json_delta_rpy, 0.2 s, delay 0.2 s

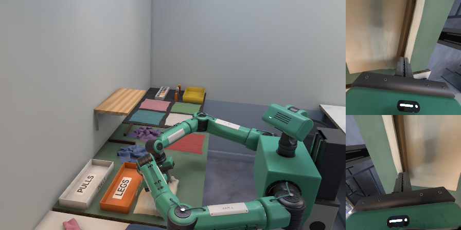R 572 -64 862, -41 2 -91, 91 0 -41, 2. L 572 82 860, -41 -1 -91, -91 0 41, 2. Base. Camera 384 1131 1754, 14 -91 -39, -98 -17 5

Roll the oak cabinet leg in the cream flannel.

{"right": {"position": {"x": 8.0, "y": 0.8, "z": -8.1}, "rotation": {"roll": 0.2, "pitch": 1.9, "yaw": -0.1}, "grip": 0.03}, "left": {"position": {"x": 6.7, "y": -0.2, "z": -7.8}, "rotation": {"roll": 0.0, "pitch": 1.9, "yaw": 0.0}, "grip": 0.03}}
